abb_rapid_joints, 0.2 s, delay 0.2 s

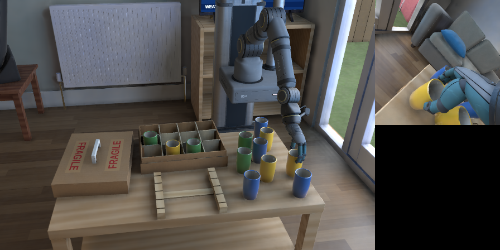R joints -4 45 -1 97 -23 2 24, 594 40 539, 0 0 -100, 100 3 0, 47, tips 13 9 105, 18 69 105, 3 69 105. Torso joints 265. Base. Camera 1572 -478 1256, -86 11 -49, 12 99 0
MoveAbsJ [-3.7,44.6,-0.5,96.5,-22.9,1.9,24.3], vmax, fine, tool0;
g_MoveTo 46.7;
Set_thumb [12.7,9.3,104.6];
Set_index [17.6,68.5,105.4];
Set_middle [2.9,68.6,104.9];
Set_torso [264.7];
Set_base [0.0,0.0,0.0];

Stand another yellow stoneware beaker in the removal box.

MoveAbsJ [-5.0,31.1,-3.2,101.0,-20.2,12.0,27.7], vmax, fine, tool0;
g_MoveTo 32.2;
Set_thumb [13.7,26.2,102.5];
Set_index [17.0,56.9,104.3];
Set_middle [3.1,62.2,104.0];
Set_base [0.0,0.1,0.0];
